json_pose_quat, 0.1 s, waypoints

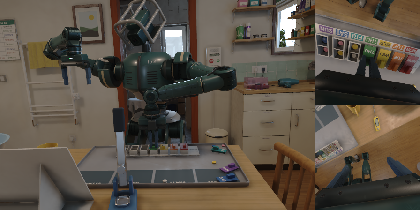R 351 -224 1112, 0 0 -100, 0 -100 0, 110. L 387 140 845, 0 0 -100, -24 97 0, 11. Base. Camera 1239 435 1191, -94 -30 -19, -29 95 -5
{"right": {"position": [0.351, -0.224, 1.112], "rotation": [0.000, -1.000, 0.000, 0.000], "gripper": 0.110}, "left": {"position": [0.387, 0.140, 0.845], "rotation": [0.001, -0.120, 0.993, -0.002], "gripper": 0.011}, "base": [0.000, 0.000, 0.000]}

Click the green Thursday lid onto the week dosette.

{"right": {"position": [0.351, -0.224, 1.111]}, "left": {"rotation": [0.000, -0.115, 0.993, 0.002], "gripper": 0.024}}
